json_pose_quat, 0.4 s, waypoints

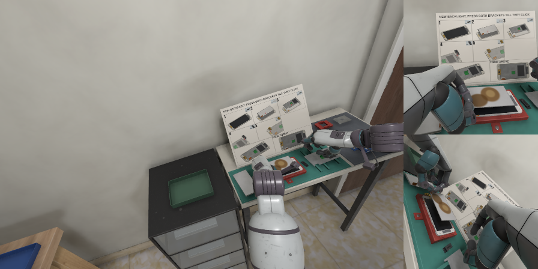R 631 -227 87, 40 -11 -91, 89 29 36, 4, tips 24 41 133, 27 75 135, 9 55 93. L 687 -36 54, -3 -50 -86, -98 17 -6, 0, tips 24 -49 133, 28 -65 135, 9 -56 79. Camera 353 385 729, 72 -32 -61, -55 -81 -21
{"right": {"position": [0.631, -0.227, 0.087], "rotation": [0.199, 0.590, 0.779, 0.078], "gripper": 0.004, "thumb": [0.024, 0.041, 0.133], "index": [0.027, 0.075, 0.135], "middle": [0.009, 0.055, 0.093]}, "left": {"position": [0.687, -0.036, 0.054], "rotation": [0.179, 0.616, -0.743, 0.190], "gripper": 0.000, "thumb": [0.024, -0.049, 0.133], "index": [0.028, -0.065, 0.135], "middle": [0.009, -0.056, 0.079]}}

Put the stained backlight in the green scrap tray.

{"right": {"position": [0.656, -0.126, 0.070], "rotation": [0.122, 0.460, 0.876, 0.074], "index": [0.026, 0.076, 0.135], "middle": [0.008, 0.055, 0.093]}, "left": {"position": [0.757, 0.104, 0.062], "rotation": [0.195, 0.606, -0.746, 0.198], "thumb": [0.025, -0.058, 0.129], "index": [0.029, -0.057, 0.130]}}
